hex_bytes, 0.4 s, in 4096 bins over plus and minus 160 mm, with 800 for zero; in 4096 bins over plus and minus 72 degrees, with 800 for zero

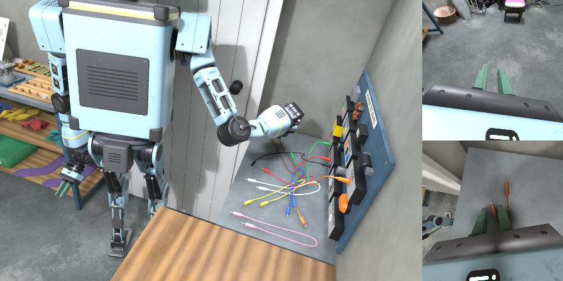R 391 751 1151, -4 88 48, 100 0 9, 22. L -606 1094 994, -33 55 -77, -84 20 50, 22. Base. Camera 1598, 6 58 82, 99 -11 0

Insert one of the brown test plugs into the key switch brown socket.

74C7FC9398187C27D2CC0800800800800800800CCE800800800
